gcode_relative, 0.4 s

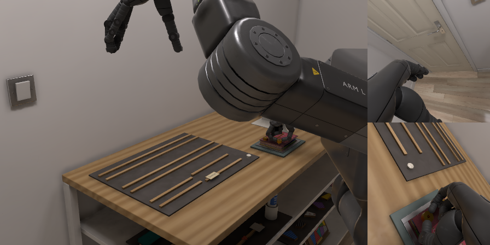R 79 -641 43, -2 3 -100, 100 -7 -2, 7, tips 18 31 106, 18 62 108, 7 45 63, -10 43 56, -22 42 51. L 465 82 531, 0 0 -100, -100 0 0, 96, tips 15 12 123, 21 -106 124, 4 -106 125, -13 -107 122, -28 -104 102. Base. Camera 331 787 646, 8 -93 -35, -100 -9 0

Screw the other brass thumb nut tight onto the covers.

T1 G91 G1 X0.1 Y-0.1 Z-3.2 A0.0 B0.0 C0.0 S10.0
T1 M100 (thumb) 0.1 -4.2 1.7
T1 M100 (index) -1.1 7.5 2.6
